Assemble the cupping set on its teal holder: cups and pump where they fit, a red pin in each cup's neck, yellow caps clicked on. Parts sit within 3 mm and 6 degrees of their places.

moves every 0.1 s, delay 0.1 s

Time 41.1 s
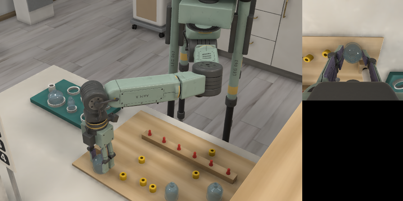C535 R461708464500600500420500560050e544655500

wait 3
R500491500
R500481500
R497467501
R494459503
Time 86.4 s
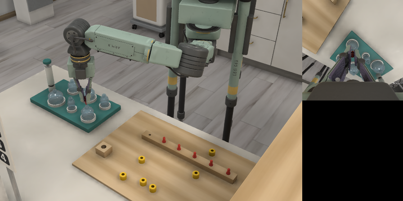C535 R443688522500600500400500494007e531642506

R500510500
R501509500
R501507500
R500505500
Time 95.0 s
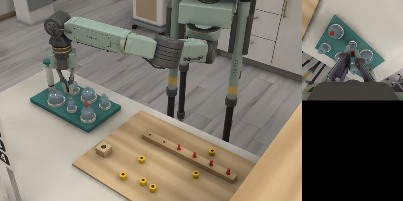C535 R426687535501600500400501494007e513639514

hold
R500500500
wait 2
R500504500
R500508500
R500511500
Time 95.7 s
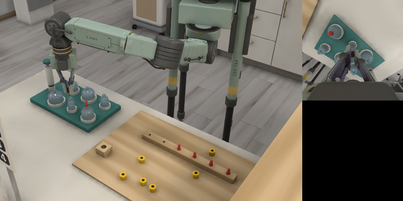C535 R426687535500600500400500494007e513640514

R500511499
R500510499
R500508500
R500505500
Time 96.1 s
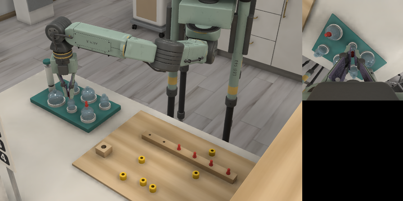C535 R426692535500600500400500494007e513642513

hold
hold
hold
R500500500500500500514
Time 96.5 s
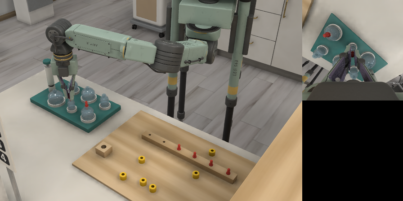C535 R426693535500600500400500494007e513642512

hold
hold
hold
hold
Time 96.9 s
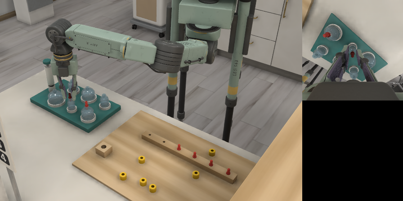C535 R426693535500600500400500494021e513642512

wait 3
R500491500
R501481500
R506470497
R513464493
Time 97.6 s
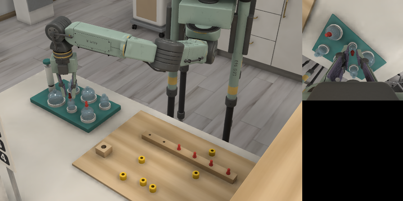C535 R426690535500600500400500494021e513641513

R527469484
R540481477
R548494472
R550503471
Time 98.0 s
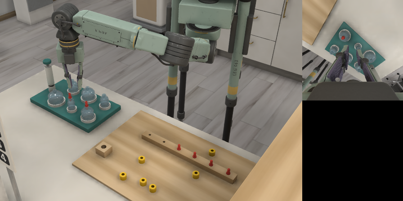C535 R436678529500600500400500494021e523636511

R549509472
R550511471e553506490
R550511472
R549511472
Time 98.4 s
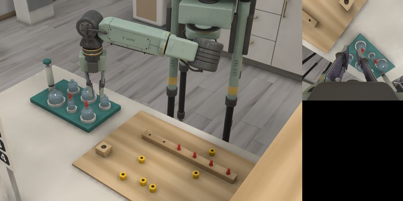C535 R454680519500600500400500494021e544637506

R549511472
R549511472
R549510472
R550510471
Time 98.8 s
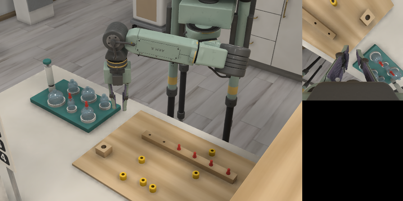C535 R476685506500600500400500494021e565642505

R549510472
R549511472
R549511472
R549511472e540503518
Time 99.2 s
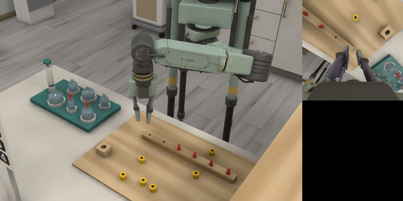C535 R497689494500600500400500494021e584648508

R547512473e537495522
R545513475e532499520
R536514480
R526514485
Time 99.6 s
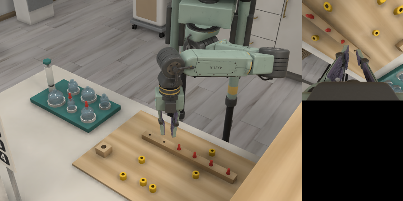C535 R516694483500600500400500494021e599649515

R514513492
R505510496
R501506499
hold
